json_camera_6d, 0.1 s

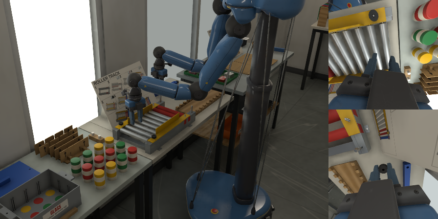R -33 -144 2311, -2 88 47, -78 -31 55, 23. L -145 58 1906, 1 90 43, -83 25 -50, 36. Base. Camera 1081, 2 -88 -47
{"right": {"position": [-0.033, -0.144, 2.311], "rotation": [-0.628, 0.359, -0.691, -0.778, -0.308, 0.547], "gripper": 0.023}, "left": {"position": [-0.145, 0.058, 1.906], "rotation": [0.558, 0.351, -0.752, -0.830, 0.250, -0.499], "gripper": 0.036}, "base": [0.000, 0.000, 0.000]}

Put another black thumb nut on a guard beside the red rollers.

{"right": {"position": [-0.045, -0.119, 2.254], "rotation": [-0.405, 0.419, -0.813, -0.914, -0.202, 0.352], "gripper": 0.000}, "left": {"position": [-0.184, 0.044, 1.933], "rotation": [0.731, 0.307, -0.610, -0.683, 0.331, -0.651], "gripper": 0.036}, "base": [0.000, 0.000, 0.000]}
